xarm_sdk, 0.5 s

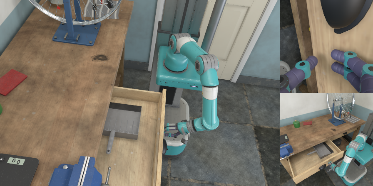R 485 -27 748, 1 -81 -59, 0 -59 81, 17, tips 0 -19 122, 10 12 121, -10 13 121. Camera 1222 -161 1846, -66 -1 -75, -11 99 8
arm.set_servo_cartesian([485.0, -26.5, 748.4, 125.8, -0.3, 0.2])
arm.set_gripper_position(136)
arm.move_thumb(0.0, -18.8, 122.0)
arm.move_index(9.7, 12.5, 121.1)
arm.move_middle(-9.7, 12.7, 120.8)

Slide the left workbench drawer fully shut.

arm.set_servo_cartesian([483.3, -161.0, 744.2, 120.4, 0.0, -0.2])
arm.set_gripper_position(220)
arm.move_thumb(0.0, -19.3, 122.0)
arm.move_index(9.7, 23.9, 125.0)
arm.move_middle(-9.7, 23.1, 124.8)
